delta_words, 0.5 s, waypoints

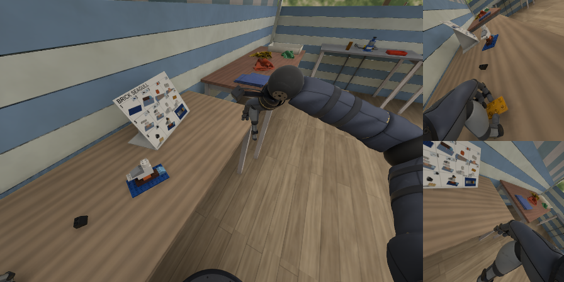R 137 320 433, 0 100 0, -11 0 99, 96, tips 15 -12 123, 21 106 124, 4 106 125, -13 107 122, -28 104 102. L -529 541 4, 12 99 -2, -34 2 -94, 18, tips 17 -22 107, 18 -64 108, 6 -44 66, -10 -41 59, -21 -41 54. Base. Camera 562, 0 67 74, 100 0 0

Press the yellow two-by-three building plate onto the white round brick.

R down 1 away 1 L right 77 up 80 away 161 ccw 23 close 4t500498499i500503499m500500500r500500500l500500500 B500500500
